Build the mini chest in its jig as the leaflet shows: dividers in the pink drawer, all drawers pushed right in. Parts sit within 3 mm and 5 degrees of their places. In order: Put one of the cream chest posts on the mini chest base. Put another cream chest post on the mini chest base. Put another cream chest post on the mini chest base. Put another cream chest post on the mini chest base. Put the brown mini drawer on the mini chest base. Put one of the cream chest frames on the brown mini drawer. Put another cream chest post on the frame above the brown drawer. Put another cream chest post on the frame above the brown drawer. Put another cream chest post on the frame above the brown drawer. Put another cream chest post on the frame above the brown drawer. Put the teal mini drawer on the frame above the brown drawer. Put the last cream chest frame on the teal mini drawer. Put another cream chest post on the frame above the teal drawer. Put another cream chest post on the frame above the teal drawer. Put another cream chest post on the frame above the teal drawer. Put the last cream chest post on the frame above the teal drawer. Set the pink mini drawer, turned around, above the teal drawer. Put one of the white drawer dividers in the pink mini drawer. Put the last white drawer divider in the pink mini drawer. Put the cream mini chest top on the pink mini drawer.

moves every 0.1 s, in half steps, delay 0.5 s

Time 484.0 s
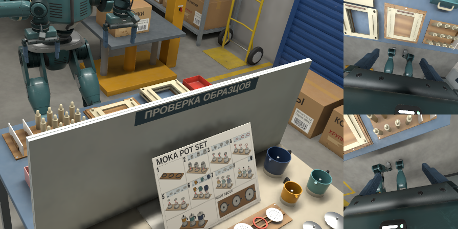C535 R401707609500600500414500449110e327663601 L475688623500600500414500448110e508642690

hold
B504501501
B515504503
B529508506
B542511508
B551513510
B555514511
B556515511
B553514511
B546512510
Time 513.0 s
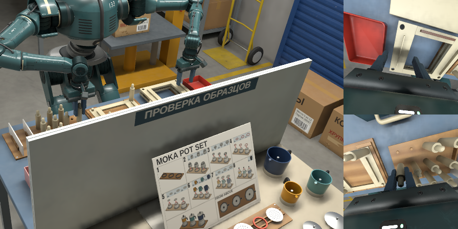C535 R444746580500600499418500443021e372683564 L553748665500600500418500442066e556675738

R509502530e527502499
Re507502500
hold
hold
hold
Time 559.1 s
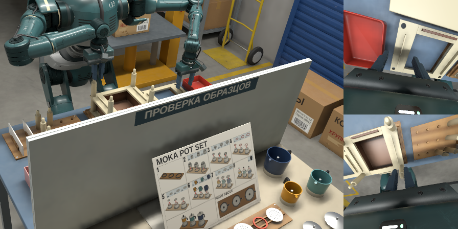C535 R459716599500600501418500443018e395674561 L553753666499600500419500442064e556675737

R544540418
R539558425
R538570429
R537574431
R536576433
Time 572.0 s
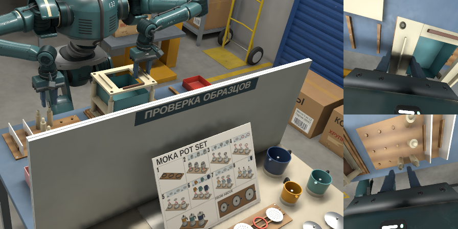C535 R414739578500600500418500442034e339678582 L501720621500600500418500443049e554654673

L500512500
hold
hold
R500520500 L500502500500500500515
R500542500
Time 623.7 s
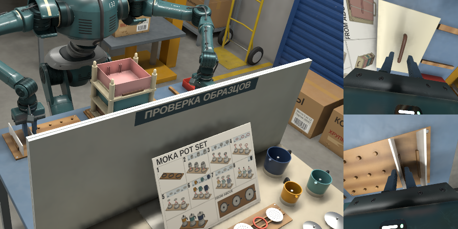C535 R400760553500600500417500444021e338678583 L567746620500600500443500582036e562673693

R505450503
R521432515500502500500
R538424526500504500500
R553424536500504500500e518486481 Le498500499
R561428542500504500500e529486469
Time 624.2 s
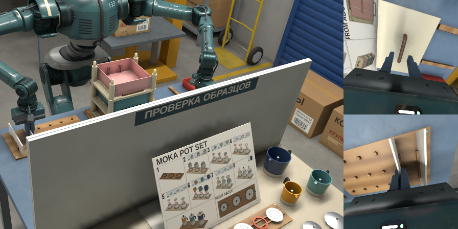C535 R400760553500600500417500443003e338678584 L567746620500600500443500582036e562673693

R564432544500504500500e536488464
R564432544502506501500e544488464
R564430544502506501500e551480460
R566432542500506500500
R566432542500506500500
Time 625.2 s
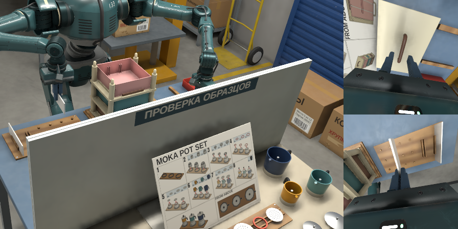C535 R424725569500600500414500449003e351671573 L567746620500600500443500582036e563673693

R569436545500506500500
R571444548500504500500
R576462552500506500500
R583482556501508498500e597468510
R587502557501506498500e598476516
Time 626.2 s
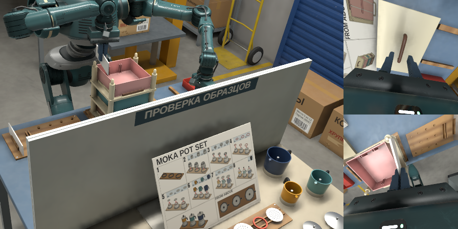C535 R464691597500600500408500460003e398650565 L567746620500600500443500582036e563673693

R520518514
hold
hold
hold
hold
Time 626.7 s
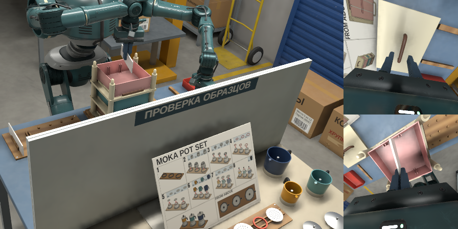C535 R486696612500600500406499465003e423647573 L567746620500600500443500582036e563673693

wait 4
R503510499502500501500
R503520499
R502526501502500501500
R500528500502498501500
R500520500500486500500
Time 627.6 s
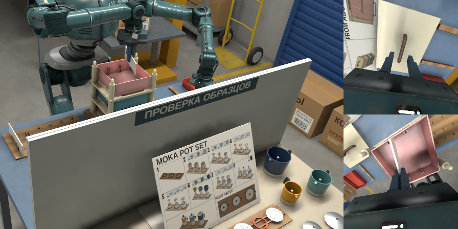C535 R489698614500600500406500466003e425648573 L567746620500600500443500582036e563673693

R500510500500472500500
R499504502500466500500
R500504500500468500500
R500504500500480500500
R500506500
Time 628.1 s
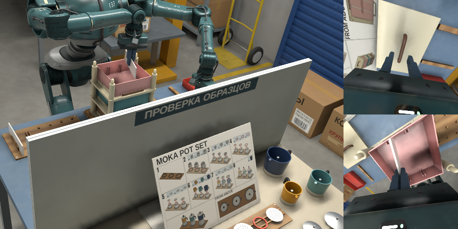C535 R489704614499600501406500465003e426651573 L567746620500600500443500582036e563673693

R500508500
R500510500
R500510500
R500510500
R500506500
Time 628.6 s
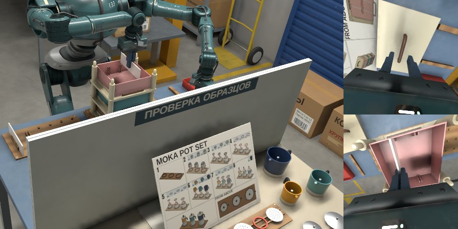C535 R489705614499600501417500444003e427654572 L567746620500600500443500582036e563673693

R500502500
hold
hold
R500518500
R500536500
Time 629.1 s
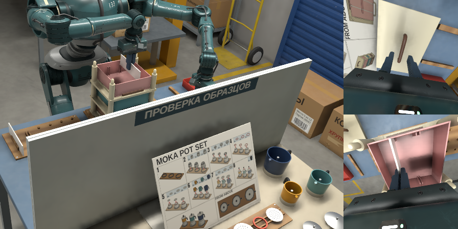C535 R489708614499600501418500443003e427655572 L567746620500600500443500582036e563673693

R500538500
R500530500
R500522500
R500514500
R500508500
hold
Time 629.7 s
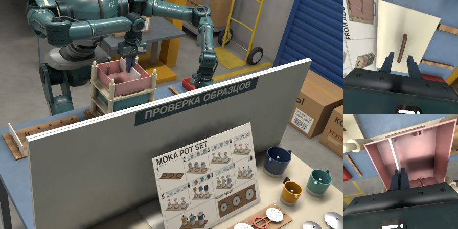C535 R489712614499600501418500443003e427657572 L567746620500600500443500582036e563673693

R500502500
hold
R500502500502500501515
hold
hold
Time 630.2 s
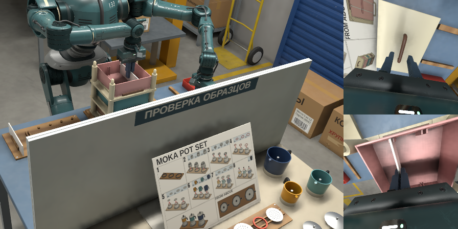C535 R489718614499600501418500443003e428660571 L567746620500600500443500582036e563673693

hold
R500496500
R500474500
R497450498500500500508e492466504
R483436489
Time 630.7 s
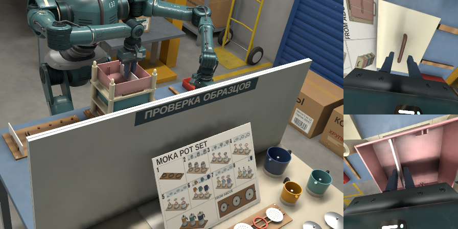C535 R489718614499600501418500443018e428660571 L567746620500600500443500582036e563673693

R467438477
R441460459
R421484446
R411496439
R410498441
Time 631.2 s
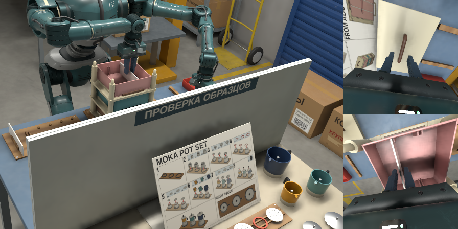C535 R488710613499600501418500443023e427657571 L567746620500600500443500582036e563673693

R410504441
R411514439e390518495
R414528441
R419542445
R421550446
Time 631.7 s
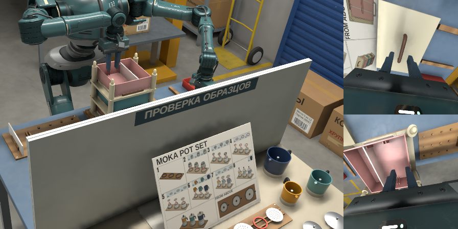C535 R469703600500600501418500443026e407654565 L567746620500600500443500582036e563673693

R421550446497502501500
R420550448
R421550449500500500500
R422550447
R421548446
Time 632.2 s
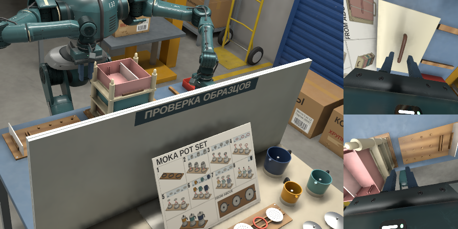C535 R446710584500600501418500443026e377662564 L567746620500600500443500582036e563673693

R421548446
R422550447
R422550447
R421550446
R421550446498502499500
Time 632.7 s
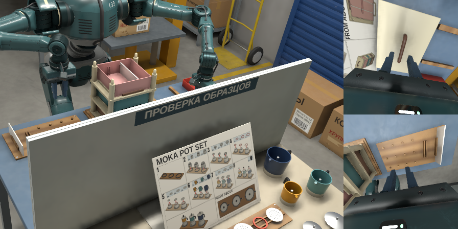C535 R424724569500600501418500443026e351671573 L567746620500600500443500582036e563673693

R424548448
R437540457
R452530467
R474516482
hold
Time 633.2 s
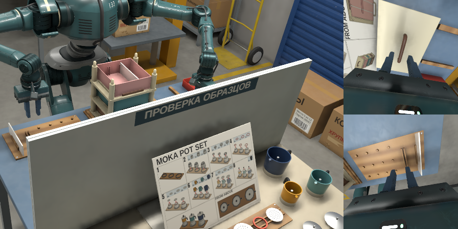C535 R402738554500600501417500444026e336675585 L567746620500600500443500582036e563673693

hold
hold
hold
R506502495
R511502488499498502500
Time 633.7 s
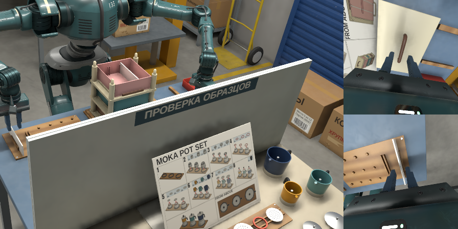C535 R389746545500600500417500444026e331675590 L567746620500600500443500582036e563673693

R508502491
hold
R500500500
hold
hold
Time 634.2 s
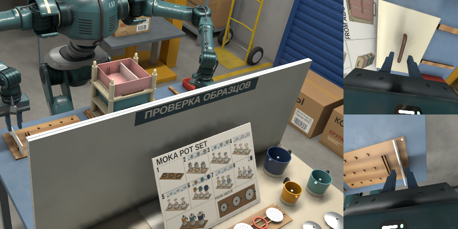C535 R390746544500600500417500444026e332676590 L567746620500600500443500582036e563673693

R499516502501500498500
R498534503
R498548503501498498500
R499552502
R499544502
R499532502
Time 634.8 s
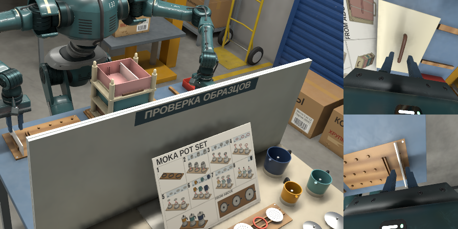C535 R391747543499600500418499443026e333676588 L567746620500600500443500582036e563673693

R500516500
hold
R500500500
R500500500500500500474
hold
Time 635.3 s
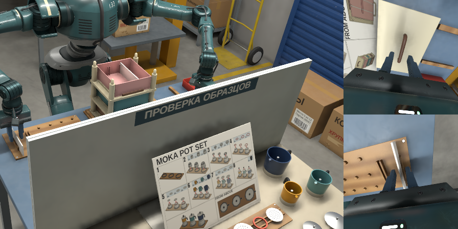C535 R390759544500600500418500443026e334677587 L567746620500600500443500582036e563673693

hold
hold
hold
hold
R502496501
R502476501
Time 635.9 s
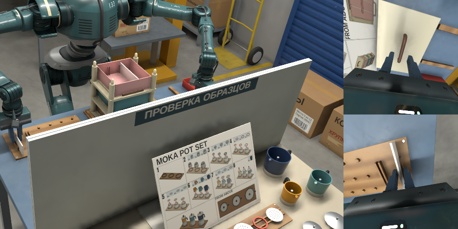C535 R390760544500600500418500443012e335678586 L567746620500600500443500582036e563673693

R505452503
R521436515500502500500
R539430529500504500500
R555430537500506500500
R564436544500506500500
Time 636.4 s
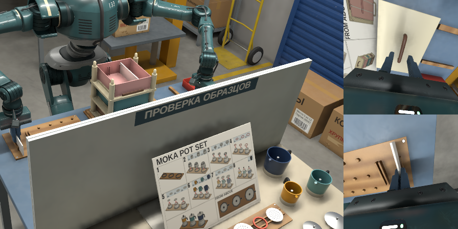C535 R390760544500600500418500443003e335678586 L567746620500600500443500582036e563673693

R568438546502504501500
R568438546502504501500
R568440549500506500500
R568440549500506500500
R568440546500506500500
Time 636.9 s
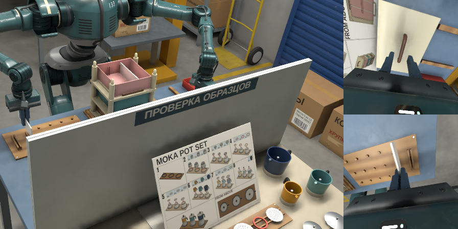C535 R400742551501600500416500446003e334676587 L567746620500600500442500582036e563673693

R568440546503506499500
R567440548503506499500e562446462 Le502500501
R568440546500506500500e567436466
R568438546498506499500
R569440547500506500500
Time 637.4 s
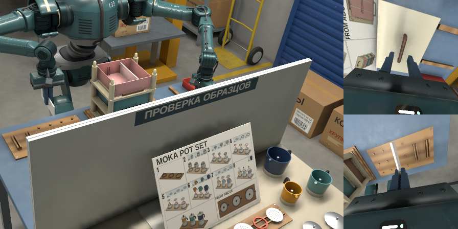C535 R419725564500600499413500450003e343675578 L567746620500600500443500582036e563673693

R569438547501506498500
R569440547501506498500 L500500500
R569444547500506500500
R571448548500506500500e589452498 Le499492497
R578464553500506500500e591454504
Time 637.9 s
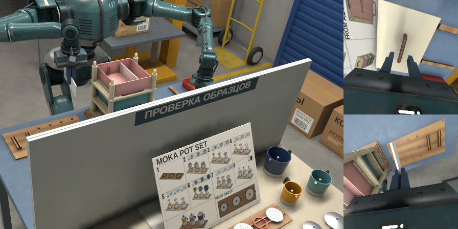C535 R435710576500600499411500454003e361664568 L567746620500600500442500582036e563674693

R583484556501506498500
R583506556501506498500
R578520553501506498500
R557532541500504500500
R536534525
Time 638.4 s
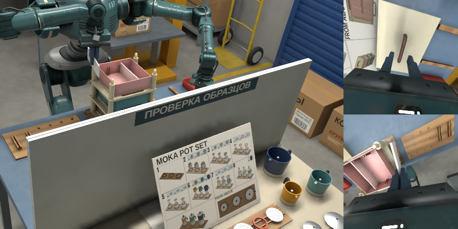C535 R457692591500600500408500460003e386652564 L567746620500600500443500582036e562673693

R517522511501502498500
hold
hold
hold
hold
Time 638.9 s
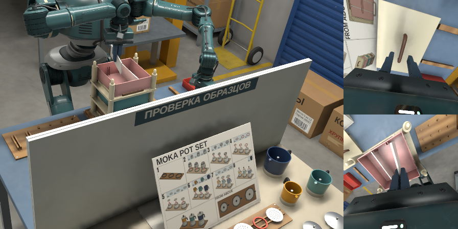C535 R476696605500600500406500465003e410648568 L567746620500600500443500582036e562673693

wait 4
R505512493
R507522490
R506528495e503504499
R504526498e503506499
R500518500500486500500
R500510500500472500500
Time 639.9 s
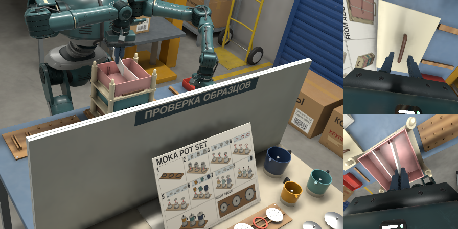C535 R477698606500600501406500466003e412649568 L567746620500600500443500582036e563673693

R500506500500466500500
R500504500500468500500
R500504500500480500500
R500504500
R500508500
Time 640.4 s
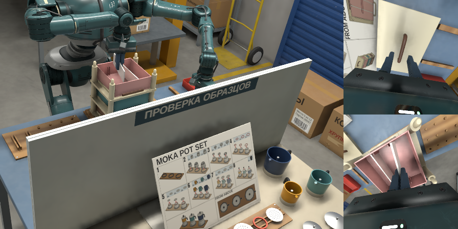C535 R478704604500600500407500464003e413652567 L567746620500600500443500582036e563673693

R500510500
R500512500
R500510500
R500506500
hold
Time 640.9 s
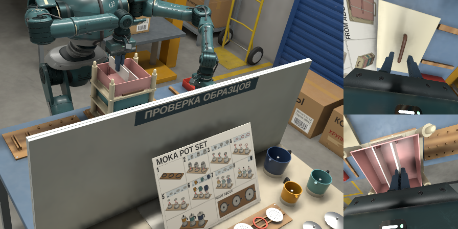C535 R478706604500600500418500443003e414654567 L567746620500600500443500582036e563673693

hold
hold
R500518500
R500534500
R500538500
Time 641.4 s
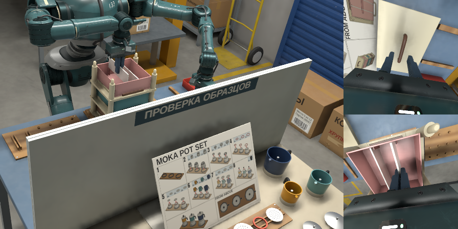C535 R478708604500600500418500443003e414656567 L567746620500600500443500582036e563673693

R500530500
R500522500
R500514500
R500508500
hold
hold
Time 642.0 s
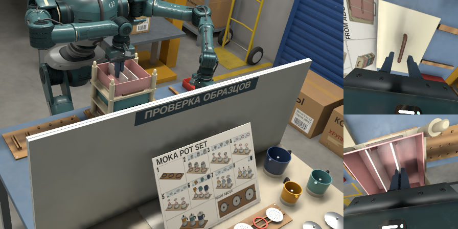C535 R478714604500600500418500443003e414659566 L567746620500600500443500582036e562673693

hold
R500500500500500500515 L497518501
L494536501
L496550502
R500496500 L498554503
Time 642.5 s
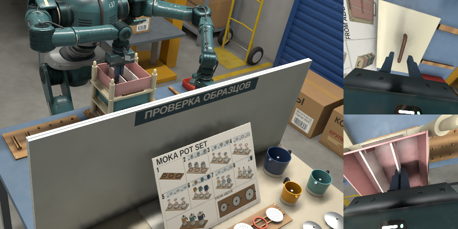C535 R478718604500600500418500443003e414661566 L567746620500600500443500582036e562673693

R500472500 L499546502
R497446498e494466505 L500532500501500498470
R485432490 L498516499
R469434479 L498506499
R441458459
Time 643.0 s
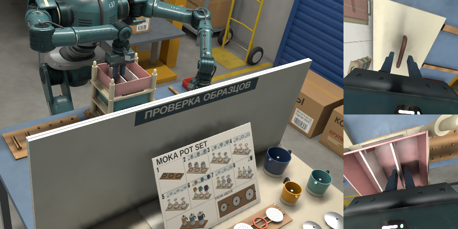C535 R478718604500600500418500443018e414661566 L567754620500600500442500582036e562676692

R419486445
R411510439
R411524439
R414538441e393528504
R416546443 L500494500
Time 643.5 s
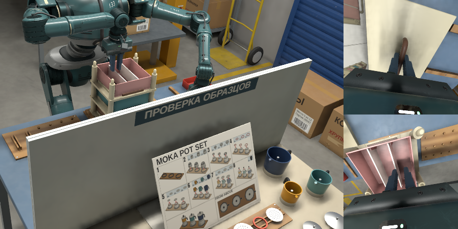C535 R473703601500600500418501443018e409654566 L566760620500600500443500582012e562679690

R417550444 L500472500
R417550444 L500444500e503472509
R419550445 L493416500e503458514
R421548446 L487398498
R432542454 L476392496
